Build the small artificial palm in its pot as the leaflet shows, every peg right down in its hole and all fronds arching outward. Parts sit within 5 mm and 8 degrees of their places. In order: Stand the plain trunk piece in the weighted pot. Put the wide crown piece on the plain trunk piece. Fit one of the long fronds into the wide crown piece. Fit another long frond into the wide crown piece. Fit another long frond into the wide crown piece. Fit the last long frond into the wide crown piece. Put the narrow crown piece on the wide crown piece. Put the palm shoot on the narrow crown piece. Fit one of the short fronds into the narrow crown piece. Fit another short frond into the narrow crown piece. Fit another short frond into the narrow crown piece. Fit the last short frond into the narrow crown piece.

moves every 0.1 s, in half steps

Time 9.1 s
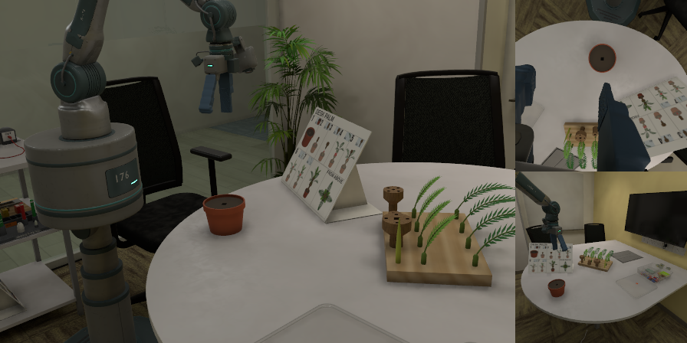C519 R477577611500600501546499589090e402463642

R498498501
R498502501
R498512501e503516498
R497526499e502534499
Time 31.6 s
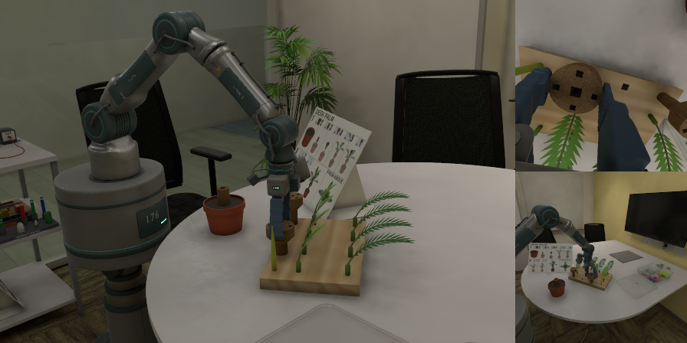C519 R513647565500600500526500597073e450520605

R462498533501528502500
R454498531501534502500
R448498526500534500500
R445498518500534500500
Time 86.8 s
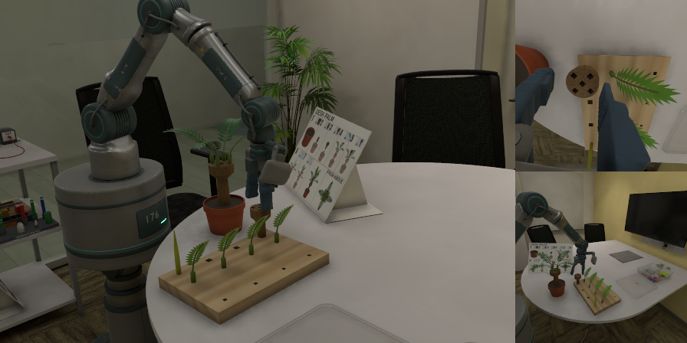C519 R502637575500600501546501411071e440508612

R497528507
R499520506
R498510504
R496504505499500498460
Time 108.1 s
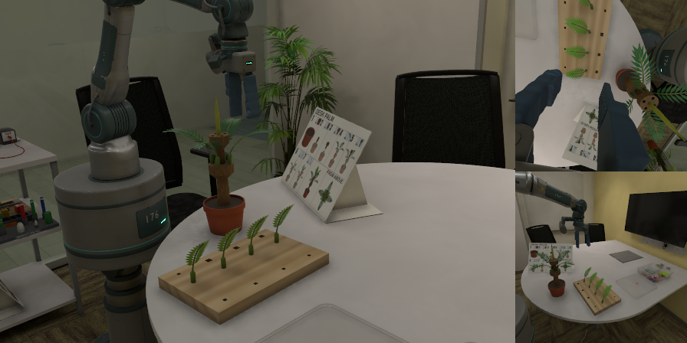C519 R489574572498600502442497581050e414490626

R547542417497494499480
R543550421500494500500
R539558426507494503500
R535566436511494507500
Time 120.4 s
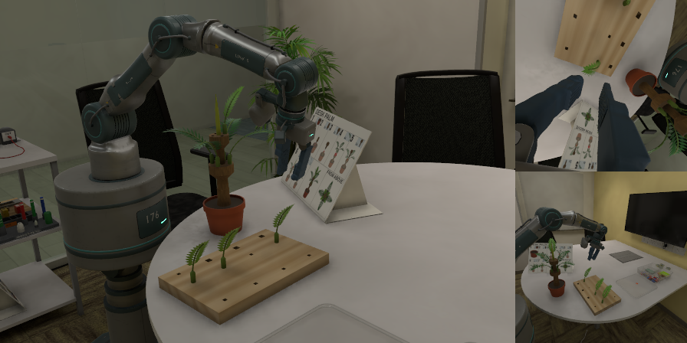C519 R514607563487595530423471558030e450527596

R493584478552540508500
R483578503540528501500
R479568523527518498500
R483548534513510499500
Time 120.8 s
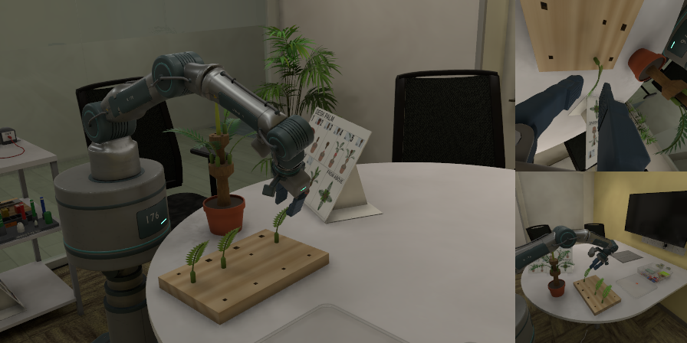C519 R512627560494578563442446561030e451545582

R491532527
R497516518
R498508513
R498502508
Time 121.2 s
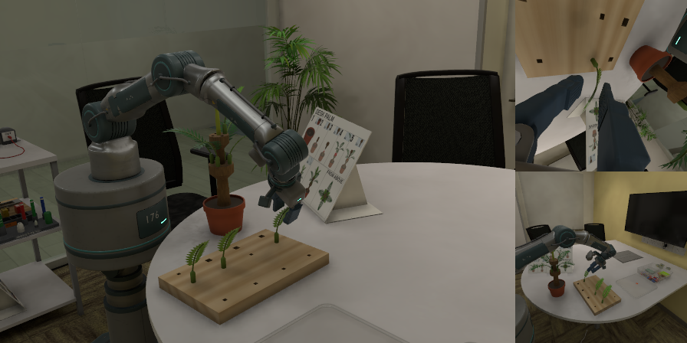C519 R511632564495576564443445561030e451544583

hold
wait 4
R500498504
hold
hold
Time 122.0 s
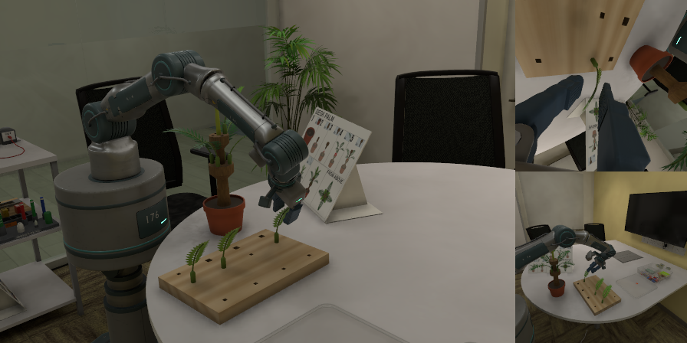C519 R511632564495576564443445561030e451544583

hold
R499504510
R501514516500502500500
R501526525
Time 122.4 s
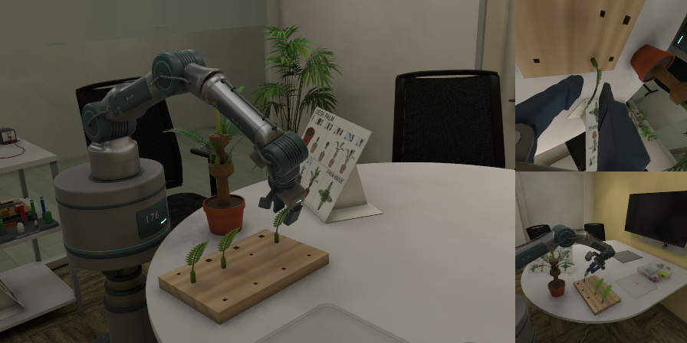C519 R511634566495576564443445561030e451544583

R498534532
R500530526
R501520516
R500512507
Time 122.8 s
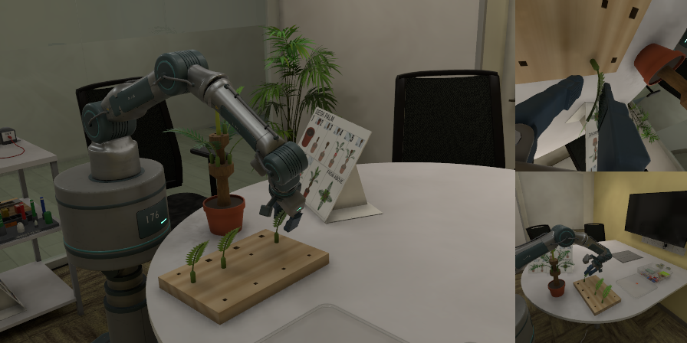C519 R511641571495576565443445561030e453544585

R500504504
hold
R499498503499500498470
R498498501
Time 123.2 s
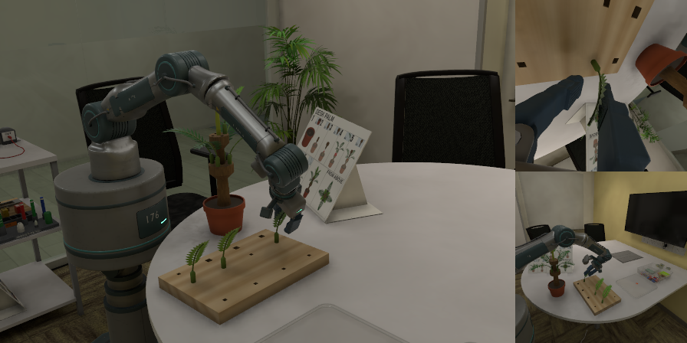C519 R512642571496576564443445561030e453544585

R500498500
hold
R499498503
hold
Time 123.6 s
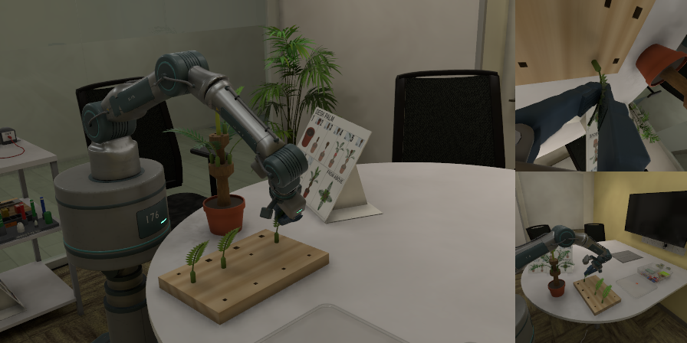C519 R512642571496576564443445561002e453544585

hold
hold
R499478503
R498456504
R497434502496500500500
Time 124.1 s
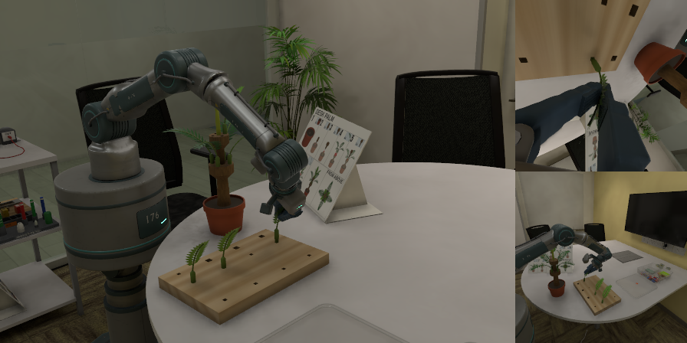C519 R512638571496577564443446562002e452542585

R495424503491502501500
R491410508471504499500
R484402512450504498500
R475396520436506500500
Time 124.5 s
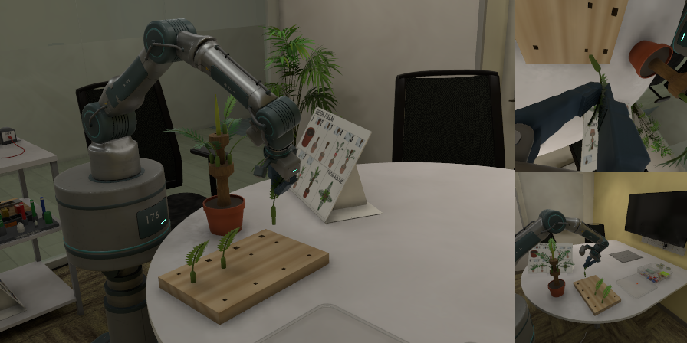C519 R510620572499588547444460573002e444521597

R468398525434508501500
R460398534444508502500
R454398543462508503500
R448400553487510501500
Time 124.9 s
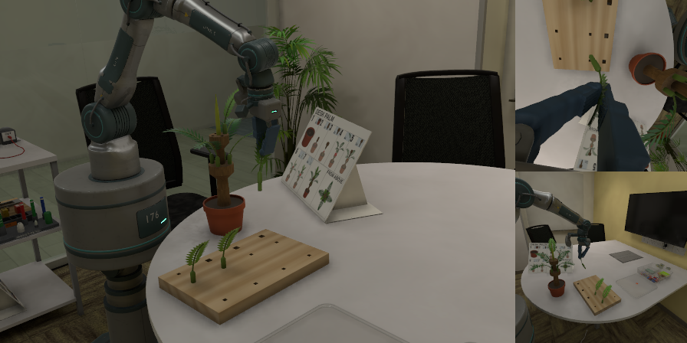C519 R503601577501599511449491585002e426496620

R445404560510510501500
R442410566535510499500
R441416572553510495500
R442422574564508493500
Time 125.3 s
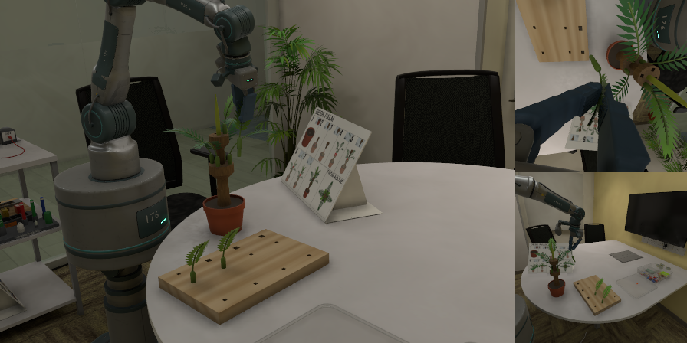C519 R489579592504596527456477587002e412489628

R446428572566506489500
R452442563553504491500
R460456553535502495500
R473484536518500498500
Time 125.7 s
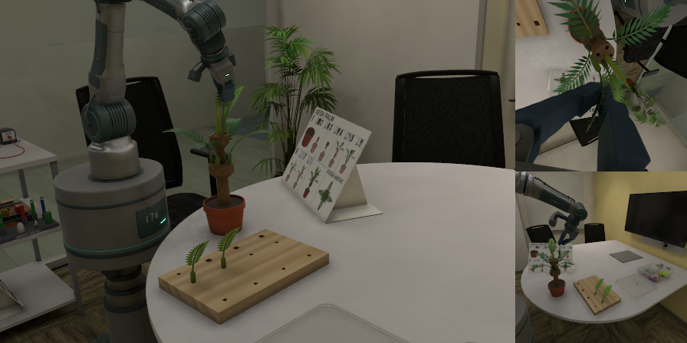C519 R479566605511580559457450575002e404487629

R486506518
R495516508
R498512504
hold
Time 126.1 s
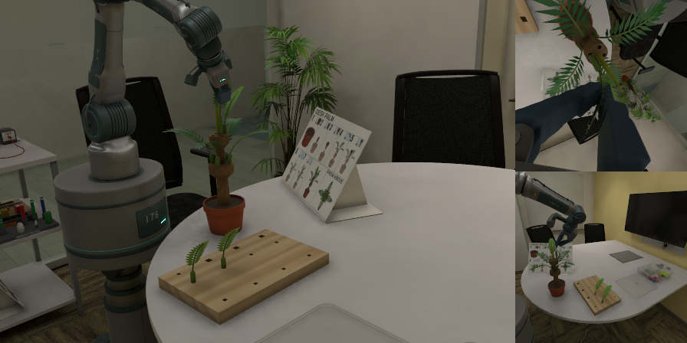C519 R477569607511578562457448574002e404487629

hold
hold
R499500506499500498500
R500502507501502497500
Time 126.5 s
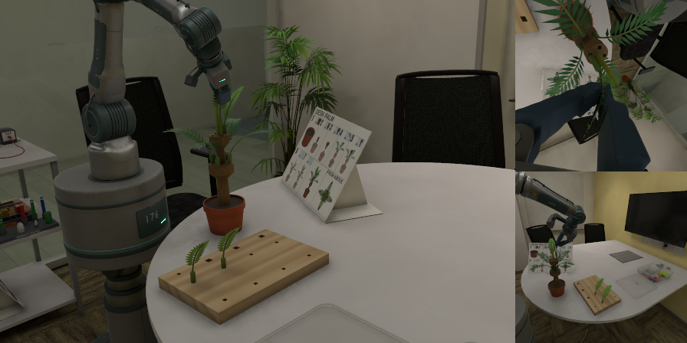C519 R477569608511578562457448574002e404487629

R499504506
R499506503
R499510503
R499512503
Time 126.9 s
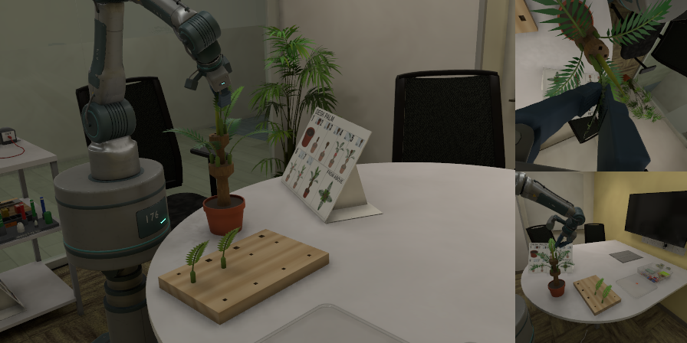C519 R477571608512578562457448574002e404487629

R498518501
R498522501
R498520501
R497514502
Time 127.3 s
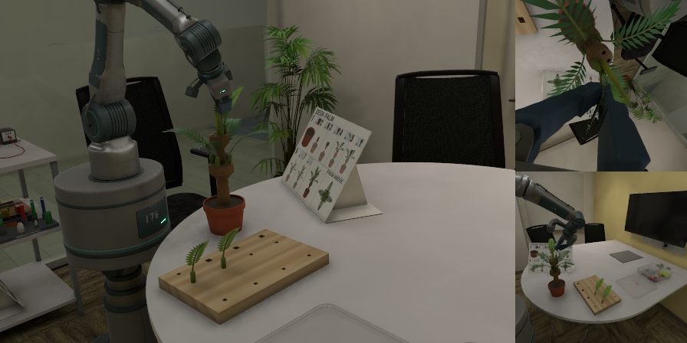C519 R477575608512577562457448574002e405487628

hold
hold
R499498503
hold
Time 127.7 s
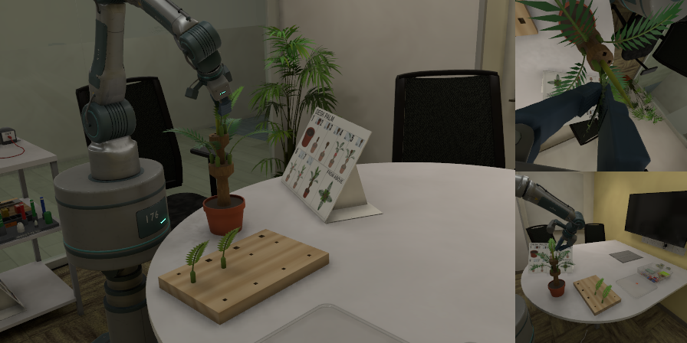C519 R477576608512578562457448574002e405487628

hold
R498498501499500498520
hold
hold
hold
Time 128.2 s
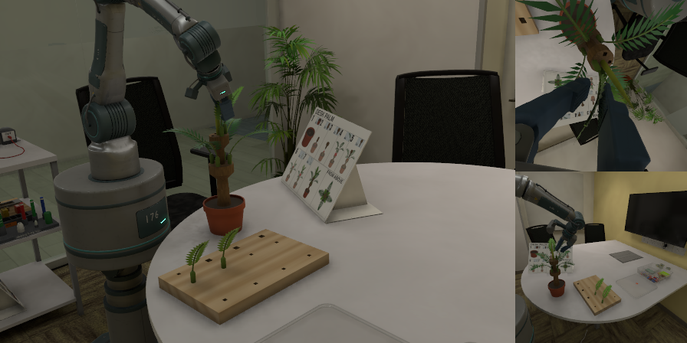C519 R477576608513578561457449574026e405487628

hold
hold
R498496501
R496482493
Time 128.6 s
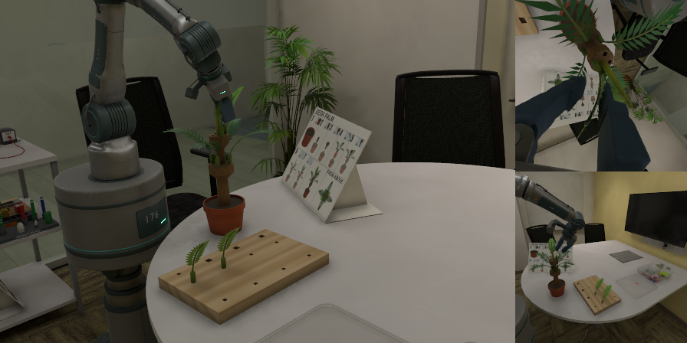C519 R477576608513578561457449574026e405487628

R493468481
R490456469
R490450461
R491448459
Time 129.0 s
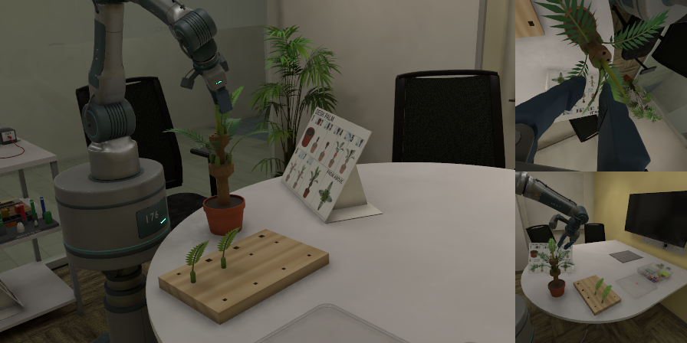C519 R476569603513578561457449574026e404487627

R489448452
R489454434
R489466415
R491490402497498502500
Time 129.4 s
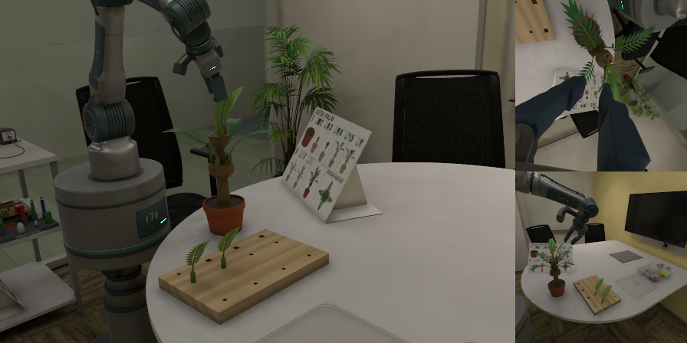C519 R474559590513578561457449574026e406490620

R492512399492498505500
R492524411481496507500
R493528424470494509500
R493528436466492509500
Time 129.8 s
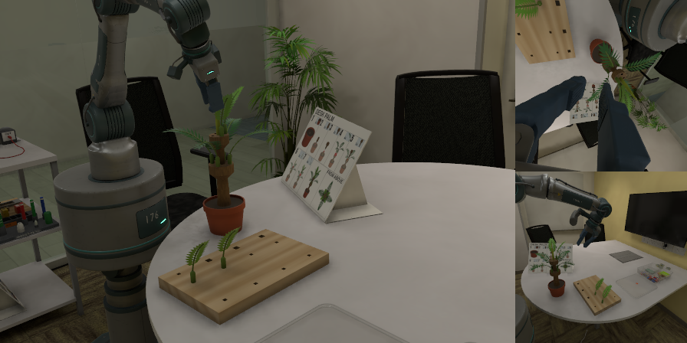C519 R473563567508585551456456579026e411495610

R495530439463492509500
R495532439463492509500
R496532437464492506500
R495538432463492504500
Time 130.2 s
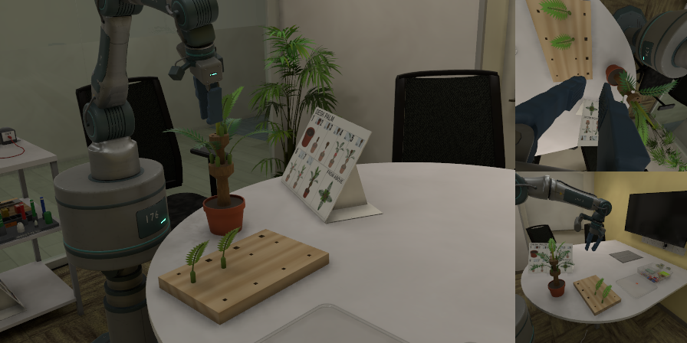C519 R472570553500596528454475585026e413495609

R495542428464490503504
R496548422469490500500
R498556417476488499500
R495562416486488500500
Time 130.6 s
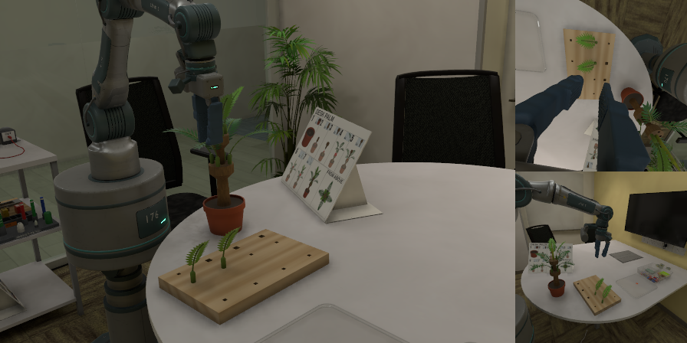C519 R471580536499600508447493585030e415498606

R496566418494488501500
R493570424502488503500
R494574433511488507500
R492574446519490512500
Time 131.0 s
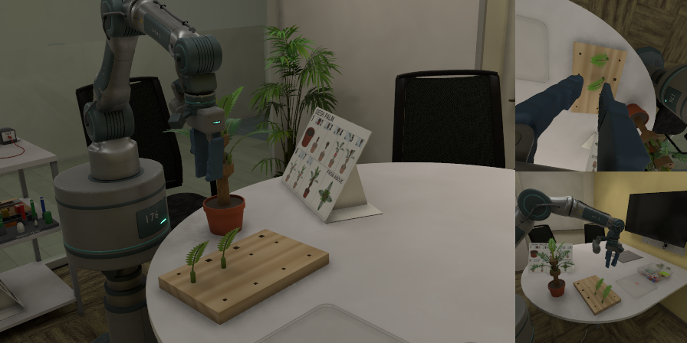C519 R471595519495599510440489579030e422510590

R492574458522490517500
R489572471522490520500
R489572486521492522500
R487570501520492525500
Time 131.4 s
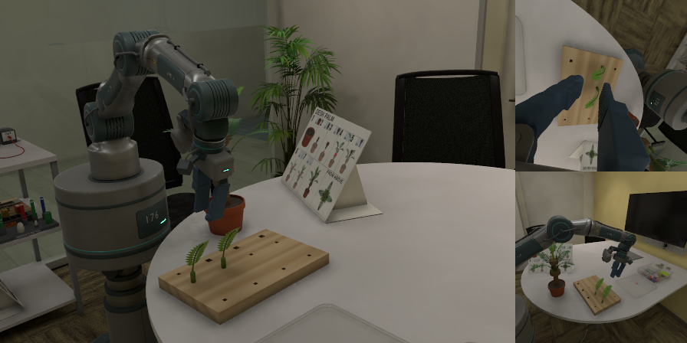C519 R469610512482595524438470572030e431533574

R486572516520492525500
R485570528515492521500
R483564537510494515500
R483548534
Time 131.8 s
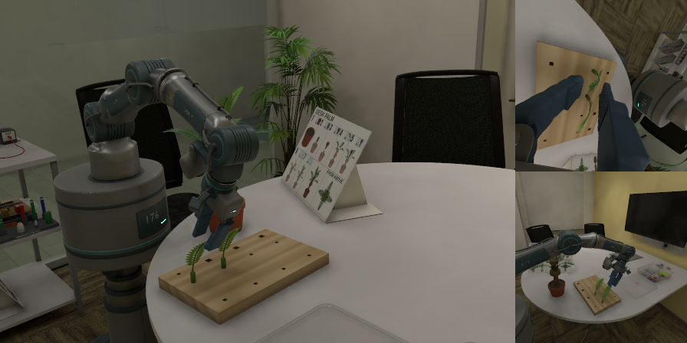C519 R466627516464586535441450563030e437546570

R486534523
R490520514498500501500
R494510506
R498502504
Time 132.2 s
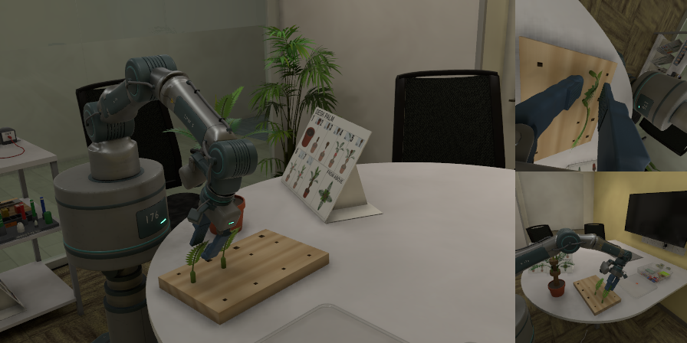C519 R463633519462586535442449563030e437545570

hold
hold
hold
R497506507
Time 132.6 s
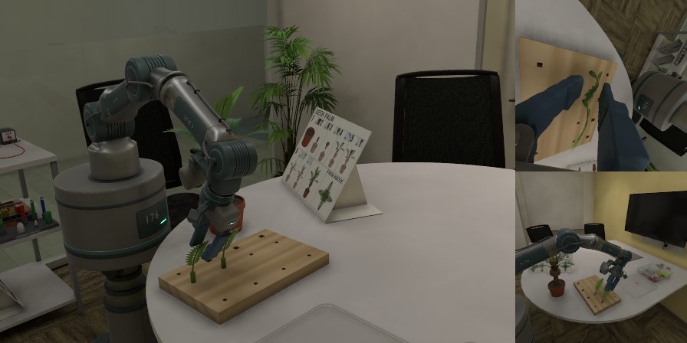C519 R463633519462586535442449563030e437544570

R492516510
R486530516501500497500
R483538518
R486534516500500500500
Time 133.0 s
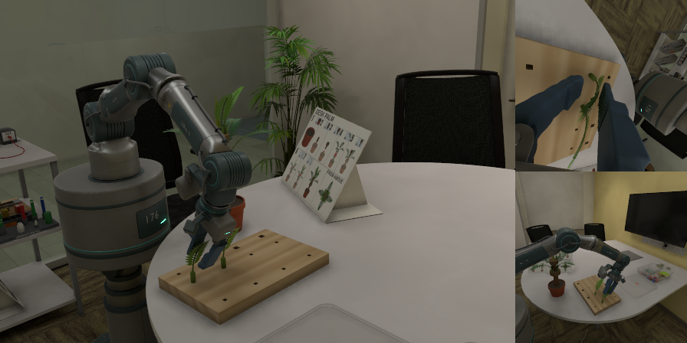C519 R460641522463586535441449563030e436543570

R492522510
R496512505
R499504503
hold
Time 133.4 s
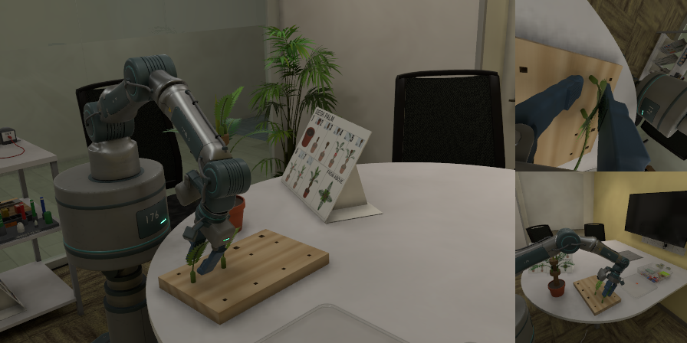C519 R460644522463586535441449563030e436544570

hold
R499496503500500500470
R499498503
hold
